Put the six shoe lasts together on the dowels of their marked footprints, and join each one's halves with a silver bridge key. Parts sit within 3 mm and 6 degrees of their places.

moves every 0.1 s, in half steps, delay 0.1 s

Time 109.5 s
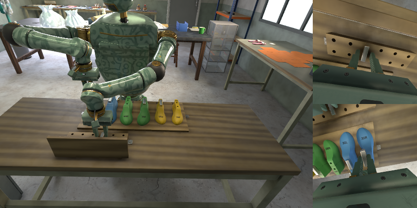C534 R422607427501600500400501499013e351544441 L443635385500600500400500499030e500575429

hold
hold
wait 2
L500492500
L500482500
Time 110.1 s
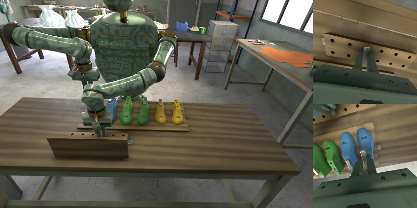C534 R422607427501600500400501499013e351544441 L443636385500600499400500499013e501576430

L499458502
L503434503
R501498503 L518414510
R505498504 L537412521
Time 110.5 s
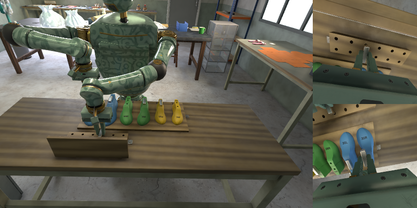C534 R422607427501600500400501499013e351544441 L443628385499600499400499499013e502572429

R515498505 L566428542e593456488
R525498509 L592452557e622464496
R538498511 L615476572
R552500516 L624492577
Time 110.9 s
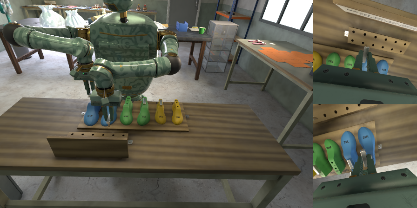C534 R425606428501600500400501499013e354544440 L455613392499600498400499500013e520563426

R565500520 L627500580
R574498524 L627500580
R581498524 L627500580
R583502524 L627500580
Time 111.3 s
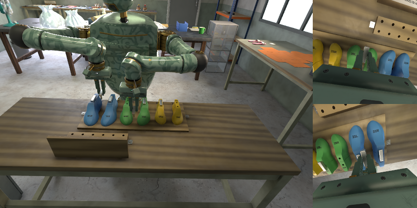C534 R437606431500600500400500499013e365544433 L480613408499600498400499500013e549562433

R583508524 L627500580
R578516525 L625500579
R569526522 L625500579
R557532518 L621502578
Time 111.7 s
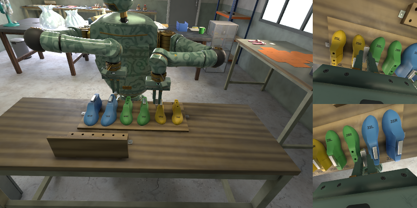C534 R455608436500600500400500499013e383545428 L506613424499600498400499499013e574562451

R544532513 L607512569
R530526510 L588524556
R515518505 L557528537
R506510502 L529522521
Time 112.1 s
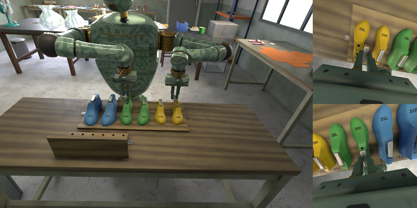C534 R464615439501600500400501499013e394550426 L528615437499600499400499500013e590562477

L510512508
L503504503
hold
R499498502
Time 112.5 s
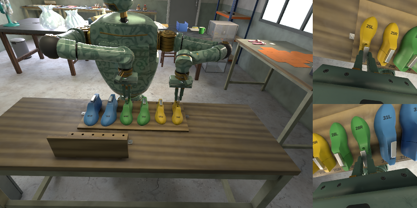C534 R465616440501600500400501499013e395551426 L532618440500600499400500499013e592563482

hold
hold
L500500500
L498500499
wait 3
R500502500 L499502502
R500506500 L499506502
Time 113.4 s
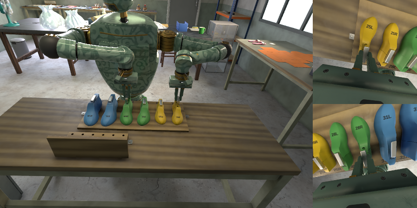C534 R465616440501600500400501499013e395550426 L532619440500600499400500499013e592563482

R501510503 L499510502
R501510503 L500510500
R499510502 L500510500
R500510500e501514498 L500510500
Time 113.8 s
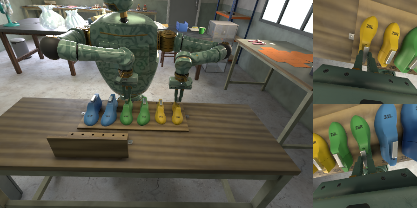C534 R465618440501600500400501499013e395552426 L532620440500600499400500499013e592564482

R500510500 L499510502
R500512500 L499510502
R499510502 L499510502
R499510502 L499510502
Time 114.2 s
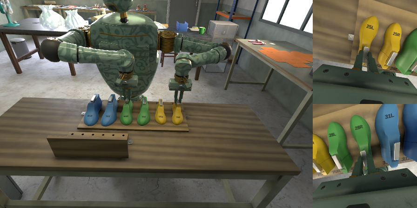C534 R465620440501600500400501499013e395554426 L532623440500600499400500500013e592564482

R500510500 L500510500
R500512500 L500512500
R499508502
R499504502 L500504500
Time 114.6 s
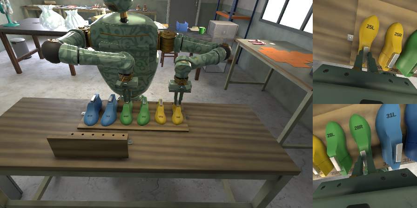C534 R465623440501600500400501499013e395555425 L532625440500600499400500499013e592565482

hold
hold
hold
L500500500
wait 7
R500500500500500500514 L500500500500500500514
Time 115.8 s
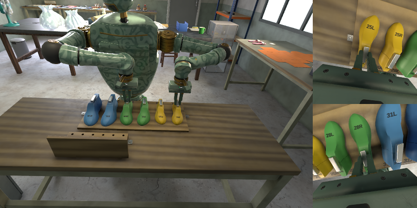C534 R465624440501600500400501499013e395556425 L532626440500600499400500499013e592565482

hold
hold
R499498502 L499498502
hold
R499492502
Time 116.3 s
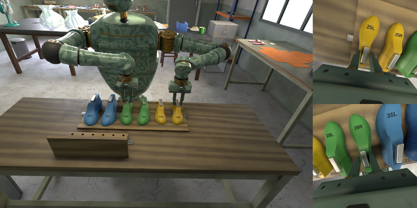C534 R465624440501600500400501499027e395556425 L532626440500600499400500499027e592565482

R498484499 L500494500
R494462500 L499484497
R483438500 L498470493
R456416498 L496454486
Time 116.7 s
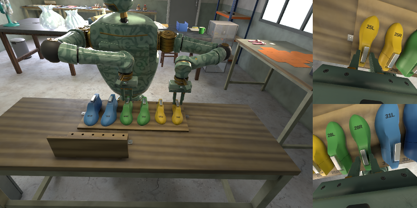C534 R465620440501600500400501499027e395553426 L532624439500600499400500499027e592565482

R425406495 L496440482
R394414495 L496430486
R373432494499502502540 L498426495
R362458494499502502540 L500428500
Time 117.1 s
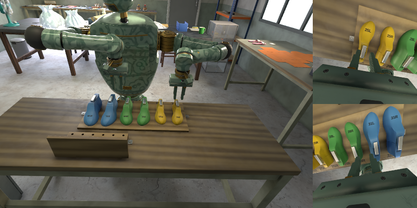C534 R451602439501600499400501499027e379542429 L532613436499600499400499499027e591562479

R360478494502500501540 L500436500501502498540
R360494494502500501540 L500450500501500498540
R365498493501500503540 L500464500500500500540
R385500496499500502510 L499480502500500500540
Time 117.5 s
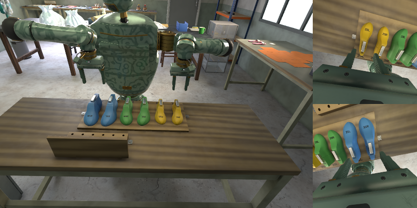C534 R423597437502600499400502499100e350540444 L532600436500600499400500500065e590558477

R410500496 L501490503500500500535
R444502497
R469500498
hold
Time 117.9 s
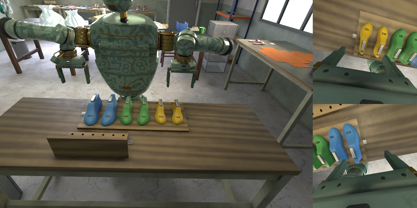C534 R404597436502600499400502499110e334542459 L532597436500600499400500500110e590557477

R496500501501500503500
hold
R500500500
hold
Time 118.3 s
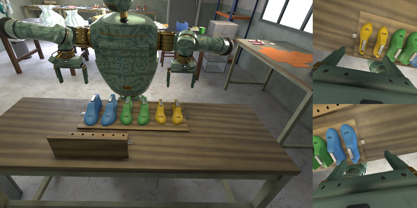C534 R402597436501600499400501499110e333542460 L532597436500600499400500500110e590557477

hold
hold
hold
hold
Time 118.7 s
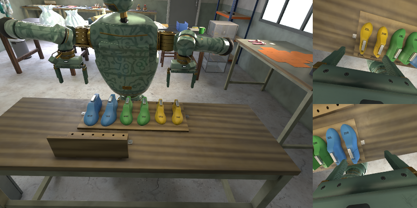C534 R402597436500600499400500499110e334542460 L532597436500600499400500500110e590557477

hold
hold
hold
hold
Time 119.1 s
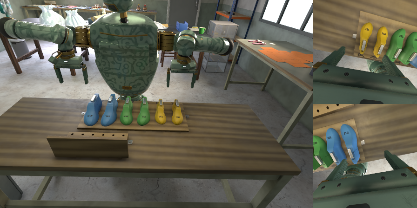C534 R402597436500600499400500499110e334542460 L532597436500600499400500500110e590557477

done
